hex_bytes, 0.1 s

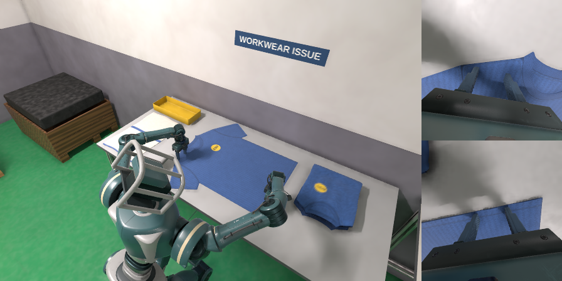R 322 1108 762, 0 100 1, -58 1 -82, 56. L -187 1105 1123, -1 100 0, 58 0 82, 56. Base. Camera 1923, 0 66 75, 100 0 0

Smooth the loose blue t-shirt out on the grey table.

7FF7FF8168008008007DA7FF8018168008008007DA800800800
